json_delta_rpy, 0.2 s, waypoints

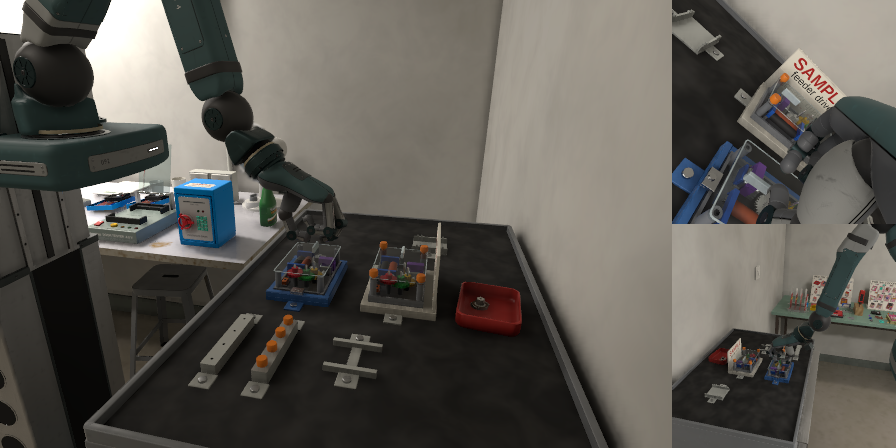R 539 -51 57, 11 -4 -99, 99 -10 12, 6, tips 18 32 106, 18 61 108, 7 44 74. Base. Camera 711 -655 315, -21 92 -33, 97 23 1

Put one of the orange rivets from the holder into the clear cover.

{"arm": {"position": {"x": 1.1, "y": -38.4, "z": 16.9}, "rotation": {"roll": 0.0, "pitch": 0.0, "yaw": -4.5}, "grip": 0.07, "thumb": {"thumb_x": 0.1, "thumb_y": -0.9, "thumb_z": 0.0}, "index": {"index_x": 0.0, "index_y": 0.4, "index_z": 0.0}, "middle": {"middle_x": 0.0, "middle_y": 0.1, "middle_z": 0.2}}}
